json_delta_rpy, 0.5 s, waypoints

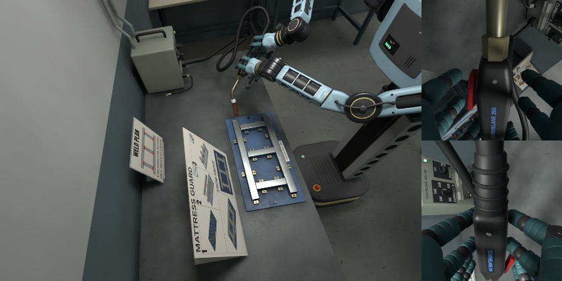R 523 -301 1066, 57 -51 -64, -67 16 -72, 29, tips 19 -22 130, 19 23 130, -19 22 130, -19 -23 131. L 574 -243 1029, 24 -80 -56, 72 -24 65, 65, tips 18 41 131, 19 -41 131, -19 -41 131, -19 40 131. Base. Camera 784 523 1668, 0 -54 -84, -99 14 -9

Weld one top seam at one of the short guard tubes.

{"right": {"position": {"x": -3.0, "y": 4.4, "z": -4.2}, "rotation": {"roll": -1.5, "pitch": -1.4, "yaw": 1.2}, "grip": 0.13, "thumb": {"thumb_x": -0.3, "thumb_y": 31.3, "thumb_z": -16.2}, "index": {"index_x": 1.0, "index_y": -44.1, "index_z": -27.0}, "middle": {"middle_x": 1.0, "middle_y": -42.1, "middle_z": -25.0}, "ring": {"ring_x": 1.0, "ring_y": 47.0, "ring_z": -36.0}}, "left": {"position": {"x": -3.5, "y": 3.7, "z": -8.0}, "rotation": {"roll": 0.0, "pitch": -0.1, "yaw": 0.1}, "grip": 0.34, "thumb": {"thumb_x": 0.0, "thumb_y": -14.3, "thumb_z": 0.1}, "index": {"index_x": 0.0, "index_y": 13.8, "index_z": 0.1}, "middle": {"middle_x": 0.0, "middle_y": 13.8, "middle_z": 0.1}, "ring": {"ring_x": 0.0, "ring_y": -13.8, "ring_z": 0.1}}, "base": {"forward": -0.2, "left": 0.1, "turn_left": 0.0}}
